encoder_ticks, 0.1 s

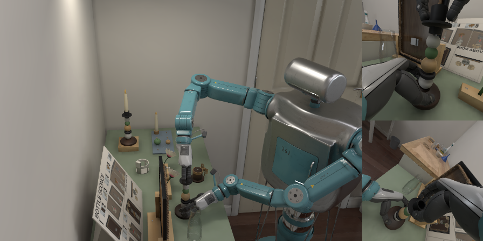R joints 114 60 -113 104 101 -43 -10, 521 -233 189, 0 0 -100, 65 76 0, 36, tips 16 22 124, 24 72 125, 7 72 126. L joints 52 -18 -87 56 -24 -58 144, 520 -232 30, 41 -67 -62, -89 -43 -13, 54, tips 16 -12 124, 21 -81 125, 4 -81 125. Torso joints 279. Base. Camera 1236 632 1068, -54 -69 -48, -79 61 2
3345,2727,767,3236,3202,1564,1933,36,16,22,124,24,72,125,7,72,126,2635,1846,1061,2686,1776,1388,3689,54,16,-12,124,21,-81,125,4,-81,125,279,0,0,2048

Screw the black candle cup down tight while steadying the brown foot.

3196,2694,960,3105,3362,1396,1552,36,16,21,124,24,73,126,7,73,126,2631,1843,1060,2668,1781,1400,3691,55,9,-10,124,21,-81,125,2,-80,125,278,0,0,2048
